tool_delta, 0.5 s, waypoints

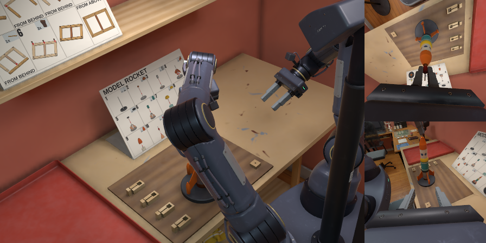R 227 888 1236, -76 53 -36, -43 0 90, 52. L -22 823 1119, -11 94 32, -95 0 -32, 12. Base. Camera 1167, -5 61 79, 100 8 0

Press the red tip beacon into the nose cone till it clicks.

R500500500500500500500 L501500504500500500488 B500500500
